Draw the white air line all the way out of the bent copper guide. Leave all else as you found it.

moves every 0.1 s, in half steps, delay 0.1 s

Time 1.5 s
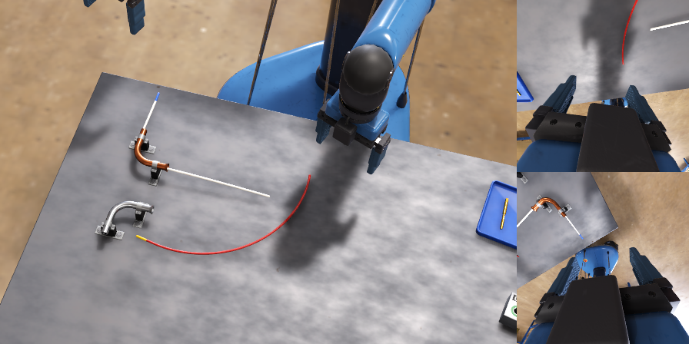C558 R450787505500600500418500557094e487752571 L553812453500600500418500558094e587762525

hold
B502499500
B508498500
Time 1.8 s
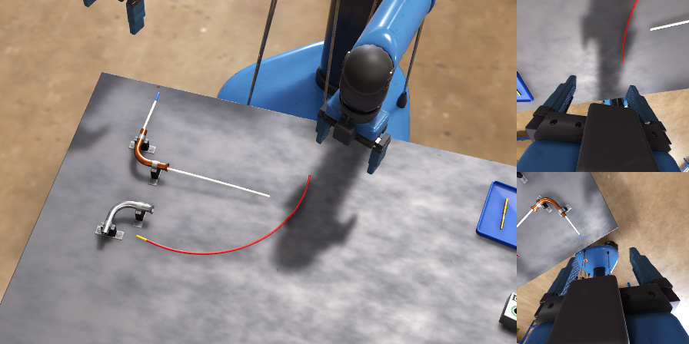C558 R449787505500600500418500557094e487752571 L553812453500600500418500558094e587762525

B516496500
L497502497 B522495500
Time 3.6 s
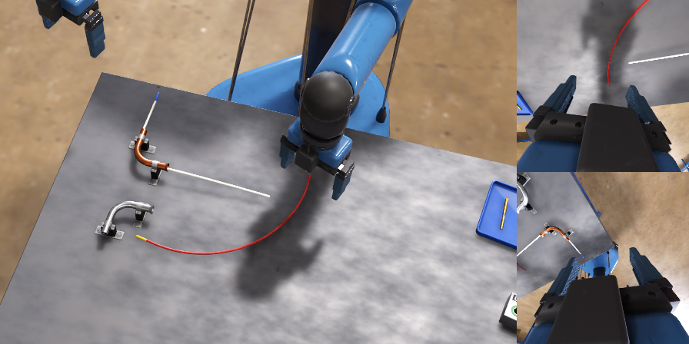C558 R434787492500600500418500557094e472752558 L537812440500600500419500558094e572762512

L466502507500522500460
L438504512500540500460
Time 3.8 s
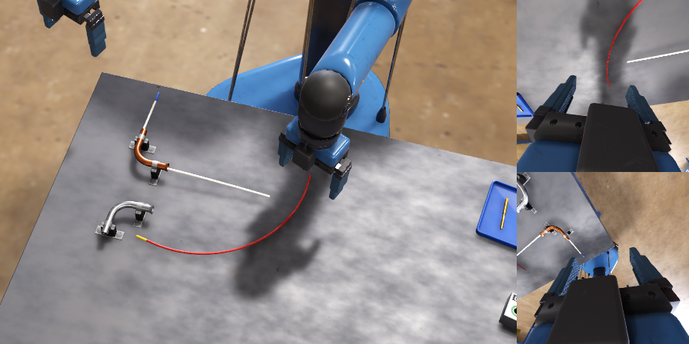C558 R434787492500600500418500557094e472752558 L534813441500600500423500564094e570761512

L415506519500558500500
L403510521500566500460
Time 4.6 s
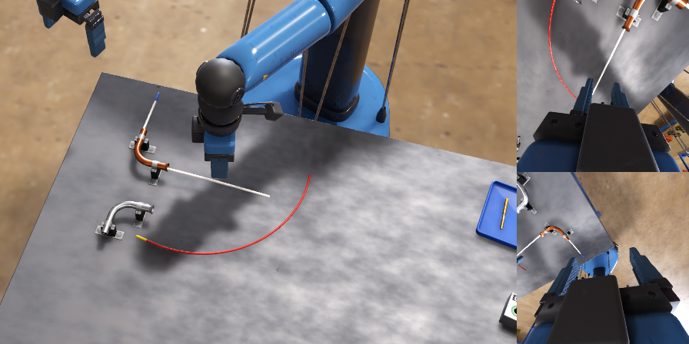C558 R434787492500600500418500557094e472752558 L493819450501600500511500599035e550753505

L466514507501526502500
L488508503
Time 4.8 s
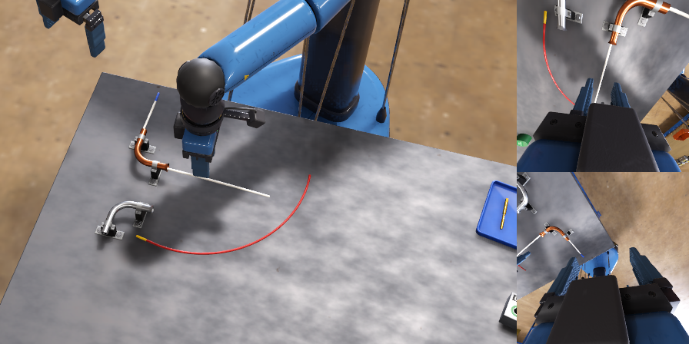C558 R434787492500600500418500557094e472752558 L489821450500600500521500598035e547751504

L499502503
L503500501500500500500
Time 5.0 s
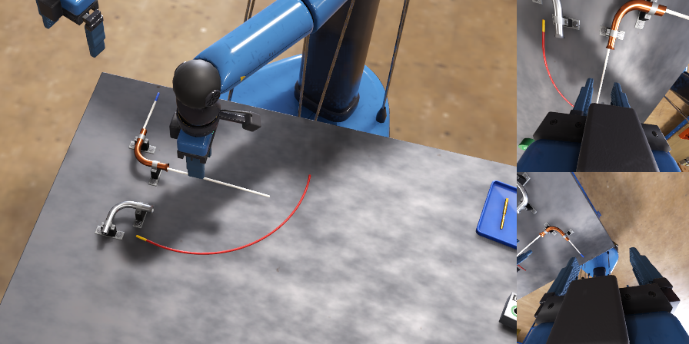C558 R434787492500600500418500557094e472752558 L489822451500600500522500597035e547751504

hold
L500500500
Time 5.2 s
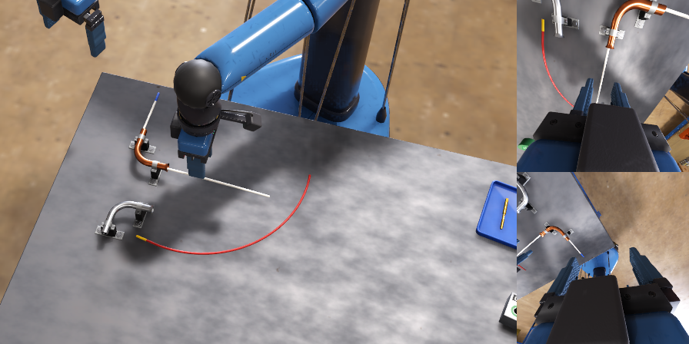C558 R434787492500600500418500557094e472752558 L489822451500600500523500597035e547751504

L497510499
L499522498
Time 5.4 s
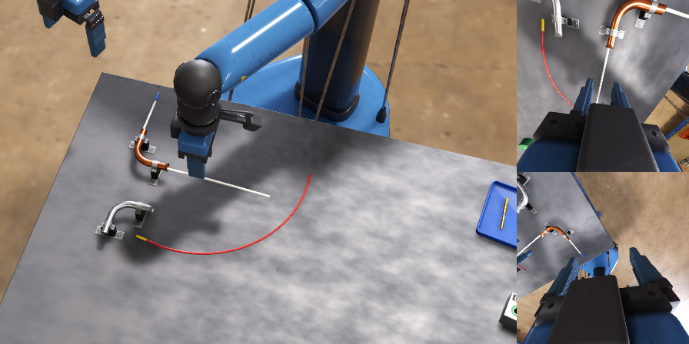C558 R434787492500600500418500557094e472752558 L489823451500600500522500597035e547751504

L500532500
L499540498
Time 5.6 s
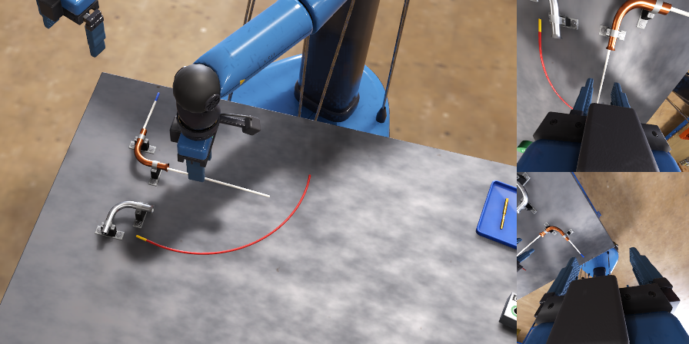C558 R434787492500600500418500557094e472752558 L489826451500600500522500597035e546750503

L499538498
L500530500498500501464
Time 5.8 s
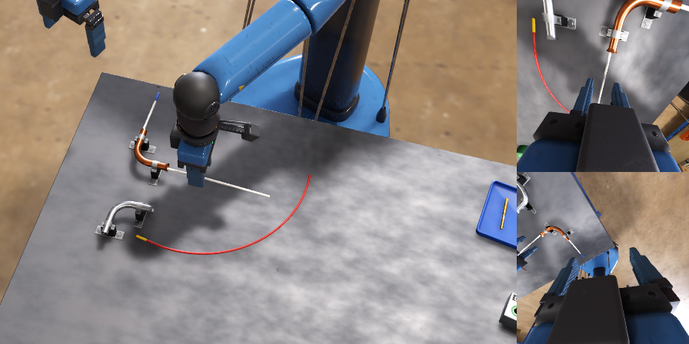C558 R434787492500600500418500557094e472752558 L489832450500600500522500597035e545749502

L500520500
L500512500
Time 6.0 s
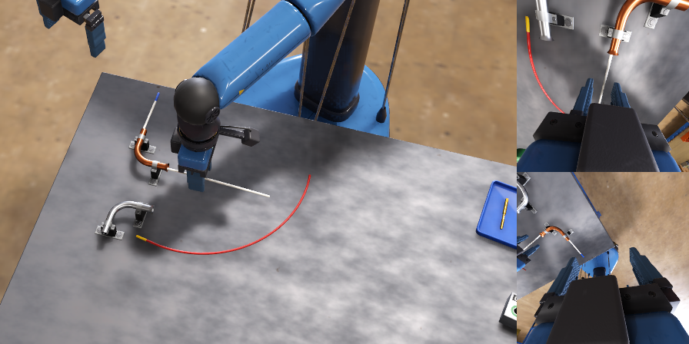C558 R434787492500600500418500557094e472752558 L489834450500600500522500597024e544749502

hold
hold
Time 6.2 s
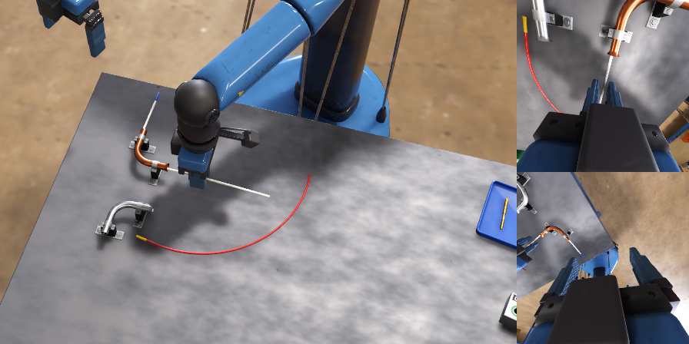C558 R434787492500600500418500557094e472752558 L489834450500600500522500597003e544748501

L501500502
hold
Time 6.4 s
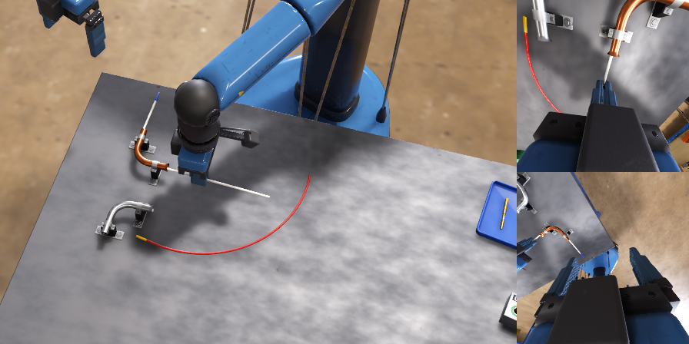C558 R434787492500600500418500557094e472752558 L489834450500600499522500597002e544749502

hold
hold
L510500498
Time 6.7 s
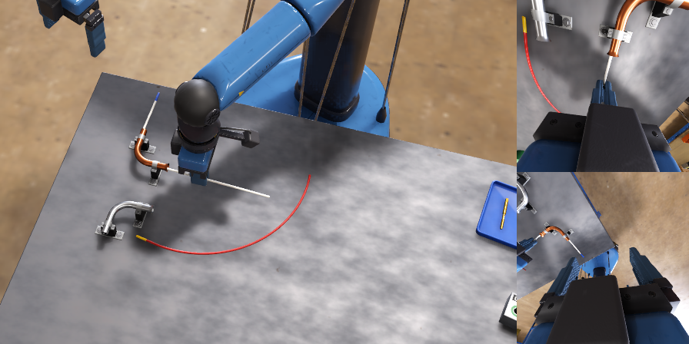C558 R434787492500600500418500557094e472752558 L489834450500600499522500597002e544749502

L524498495503500501500
L541498490
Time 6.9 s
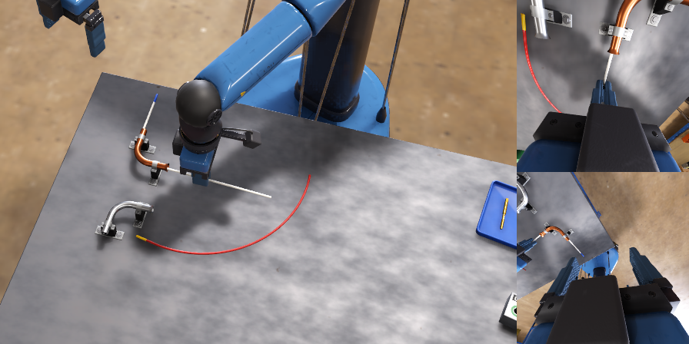C558 R434787492500600500418500557094e472752558 L492834450499600500523500597002e546750502

L559498485
L569496485499500498500
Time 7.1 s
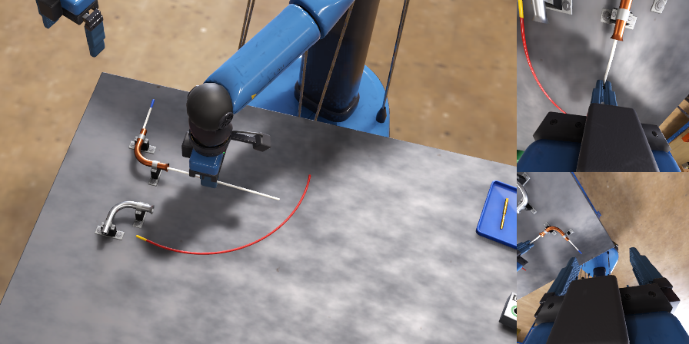C558 R434787492500600500418500557094e472752558 L498834448499600501523500597002e551752503

L573496484
L569498483499490498500
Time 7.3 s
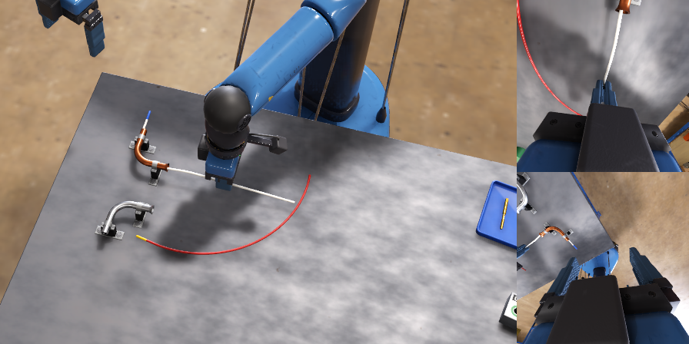C558 R434787492500600500418500557094e472752558 L504833447499600500523500597002e555755505

L563500486499480498500
L551502488499472498500
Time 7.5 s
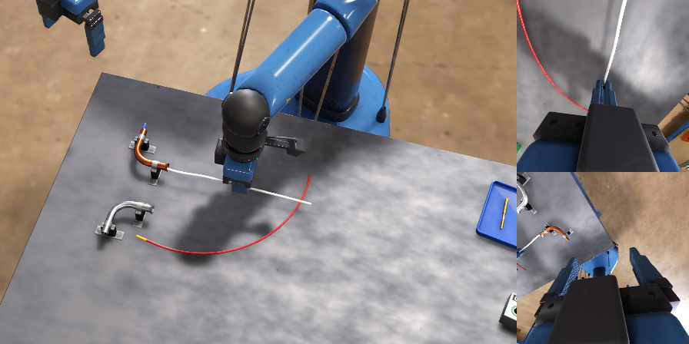C558 R434787492500600500418500557094e472752558 L512833445499600500513500599002e559757506

L541500490499466498500
L536500492499462498500
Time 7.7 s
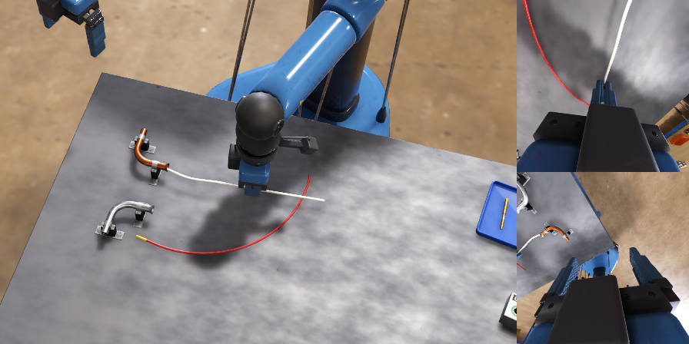C558 R434787492500600500418500557094e472752558 L515833444500600500503500600002e561758507

L533500491500462500500
L536500492502462499500
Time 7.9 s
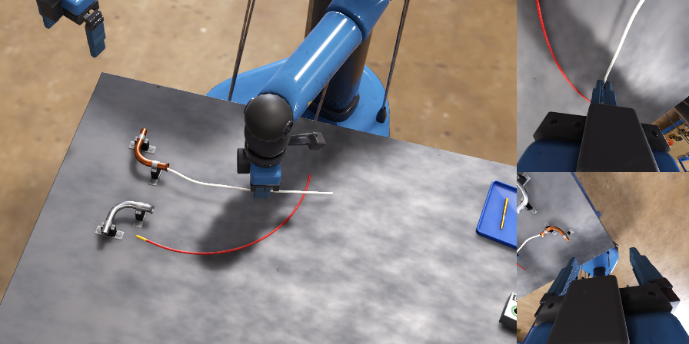C558 R434787492500600500418500557094e472752558 L519833443499600500485500599002e563759508

L536500492500462500500
L535500490499462498500
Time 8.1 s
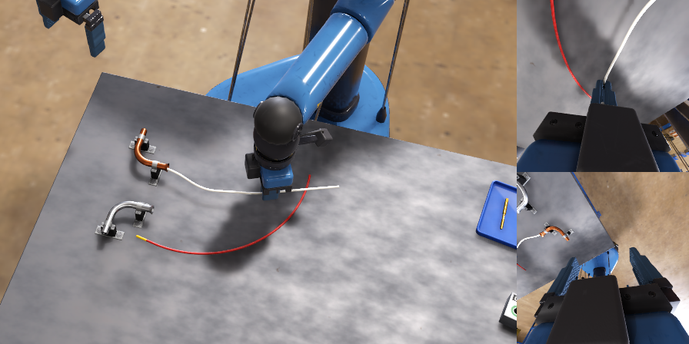C558 R434787492500600500418500557094e472752558 L523833442500600500471500596002e565759508

L533500491500464500500
L535500486500468500500
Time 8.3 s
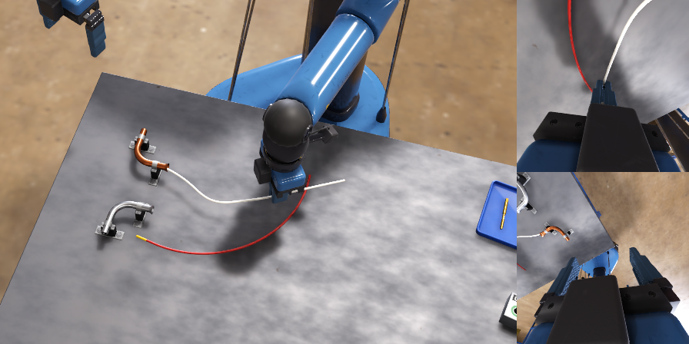C558 R434787492500600500418500557094e472752558 L527833441499600500458499591002e567760509

L537502479500470500500
L532506461500472500500
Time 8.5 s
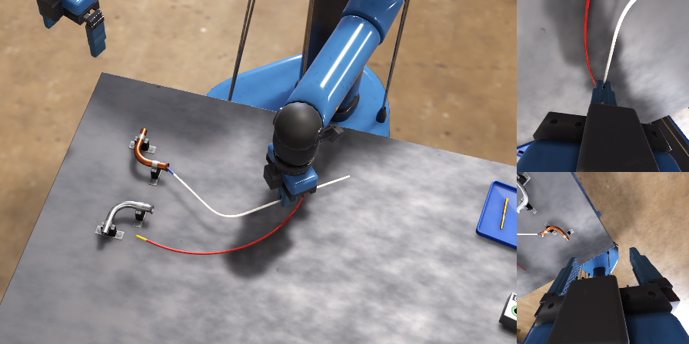C558 R434787492500600500418500557094e472752558 L531834438499600500448499586002e568760508

L523510445499474498500
L512512437499474498500
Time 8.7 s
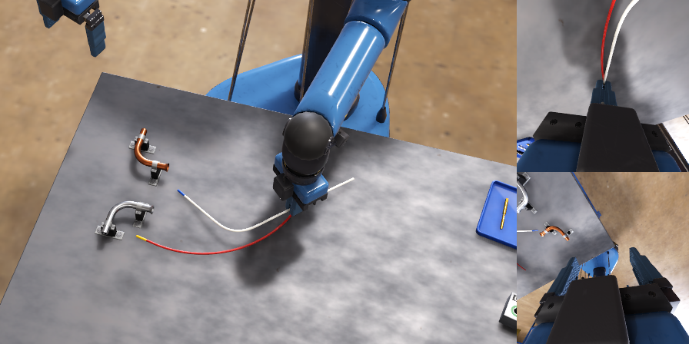C558 R434787492500600500418500557094e472752558 L533835432500600500440500580002e567757503

L503514436500474500500
L497516439500474500500
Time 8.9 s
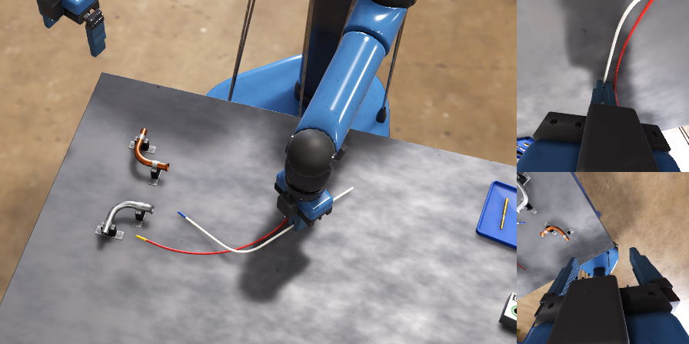C558 R434787492500600500418500557094e472752558 L533837424500600501432499573002e565753495

L496514446500476500500
L496510463498484501500
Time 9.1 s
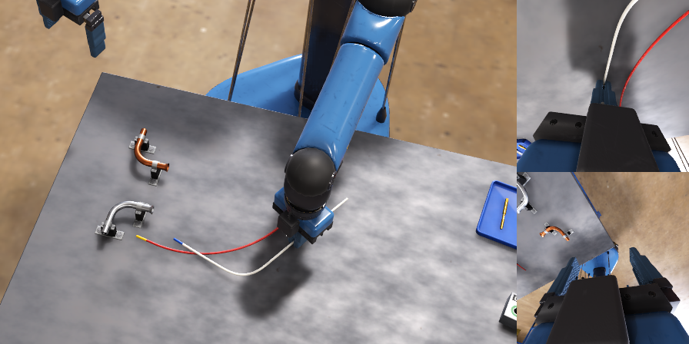C558 R434787492500600500418500557094e472752558 L533838420500600501427499568002e562747486

L498506479498490501500
L499502492
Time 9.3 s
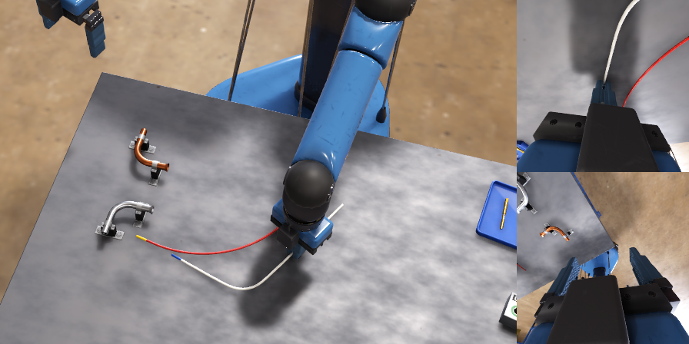C558 R434787492500600500418500557094e472752558 L532839417500600500424500565002e560743482

hold
hold
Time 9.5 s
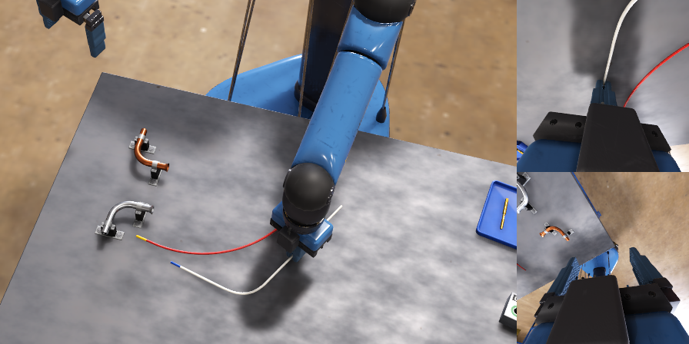C558 R434787492500600500418500557094e472752558 L532839417500600500424500565002e560742482

hold
L500500500500500500517
L500498500
L500486500
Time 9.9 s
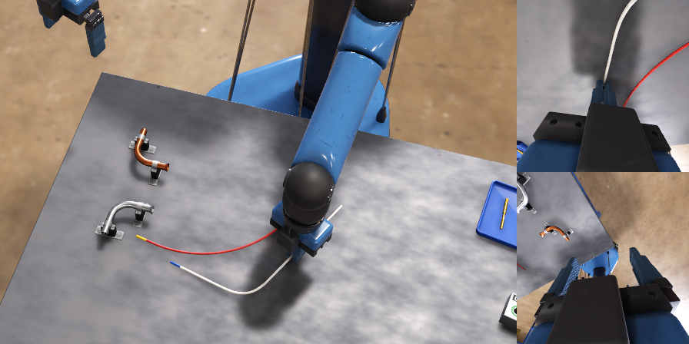C558 R434787492500600500418500557094e472752558 L532839417500600500424500565002e560743482

L501470502
L501444502
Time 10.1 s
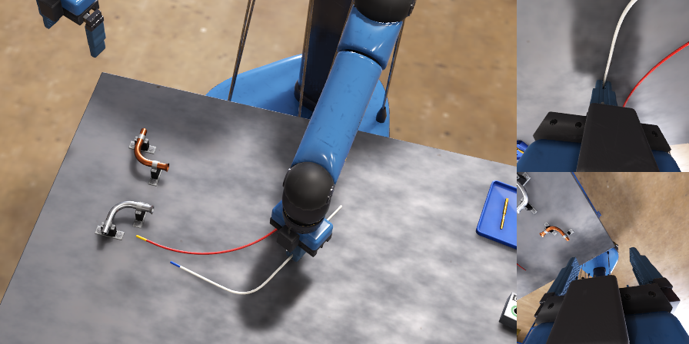C558 R434787492500600500418500557094e472752558 L532837417500600500424500565017e561745484

L501422502499500498540
L501416502501500497540
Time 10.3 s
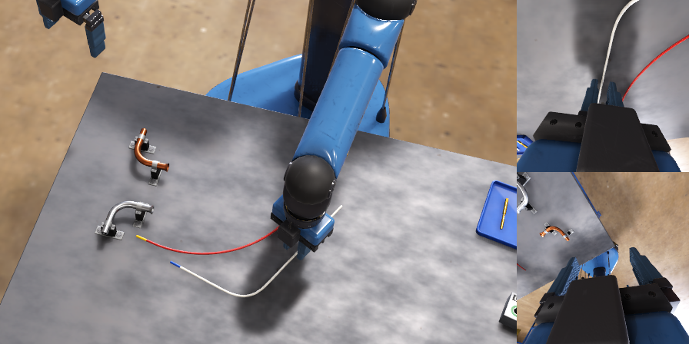C558 R434787492500600500418500557094e472752558 L532828417500600500424500565034e563748488

L500424500502500499540
L500444500500500500540
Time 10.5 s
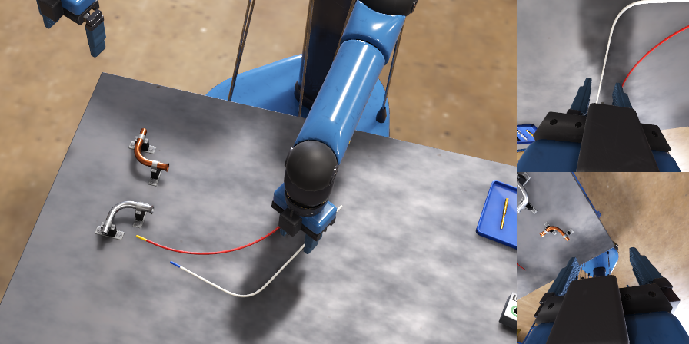C558 R434787492500600500418500557094e472752558 L532819417500600500424500565062e563750490

L500466500500500500531
L500484500
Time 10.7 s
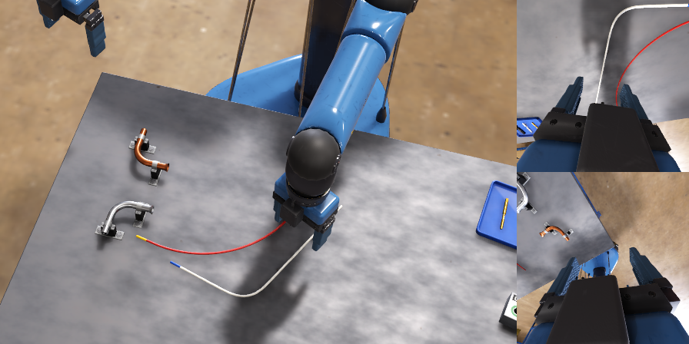C558 R434787492500600500418500557094e472752558 L532816417500600500424501565084e564750491

hold
hold
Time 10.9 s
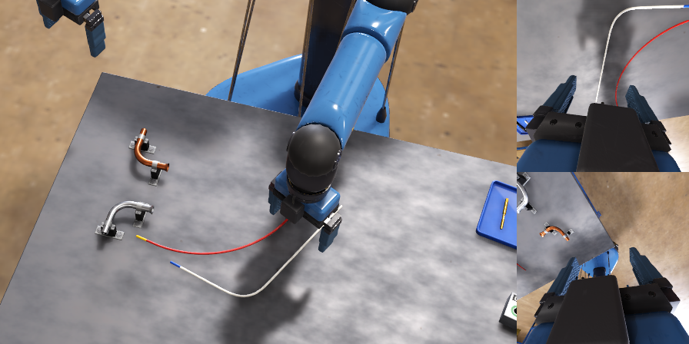C558 R434787492500600500418500557094e472752558 L532814417500600500424500565093e564750490

hold
hold
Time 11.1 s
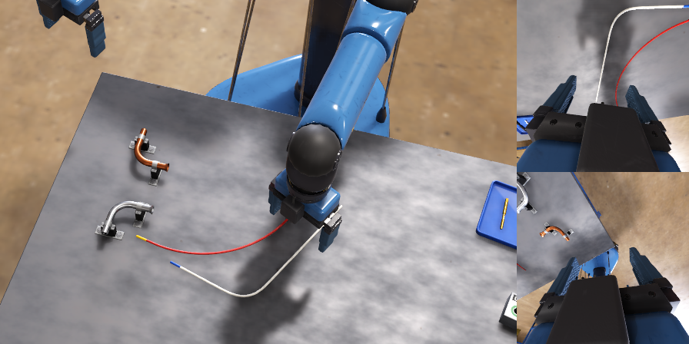C558 R434787492500600500418500557094e472752558 L532814417500600500424500565093e564750490

hold
hold
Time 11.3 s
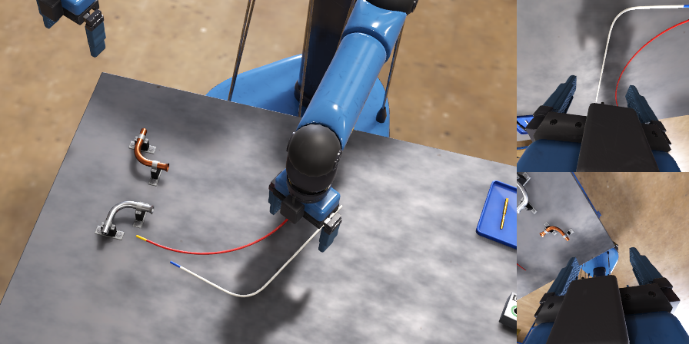C558 R434787492500600500418500557094e472752558 L532814417500600500424500565093e564750490

hold
hold
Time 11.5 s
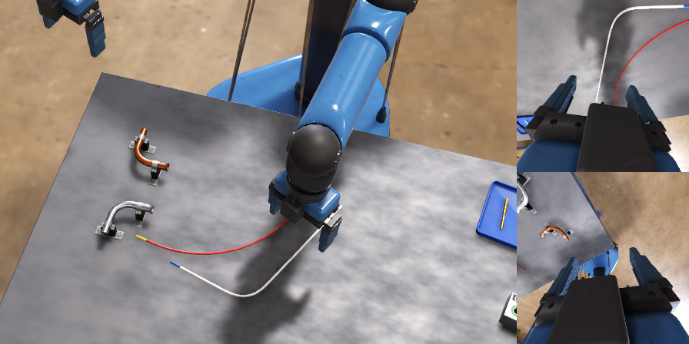C558 R434787492500600500418500557094e472752558 L532814417500600500424500565093e564750490

hold
hold
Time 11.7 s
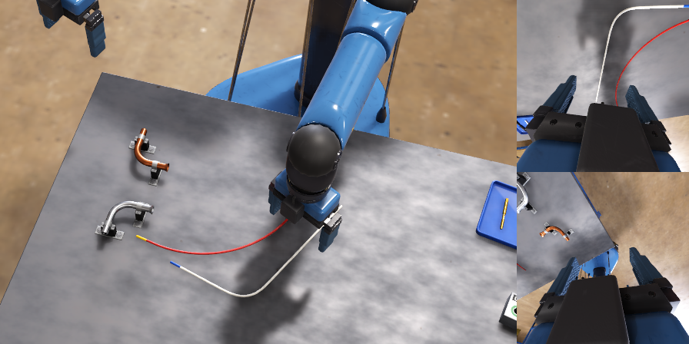C558 R434787492500600500418500557094e472752558 L532814417500600500424500565093e564750490

done
